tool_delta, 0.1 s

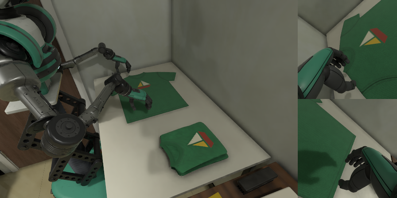R -91 565 660, 0 100 1, 95 0 31, 50, tips 15 14 124, 21 79 125, 4 80 125, -12 80 122, -28 82 109. L -228 568 1056, 0 100 0, -95 0 -32, 50, tips 15 -15 124, 21 -79 125, 4 -80 125, -12 -80 122, -27 -82 109. Base. Camera 1419, -5 62 79, 100 8 0

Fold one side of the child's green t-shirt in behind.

R501499505500500500499t499500500i500500501m500500500r500500500l500500500 L500500504500500500501t500500500i500500499m500500500r500500500l500500500 B500500500
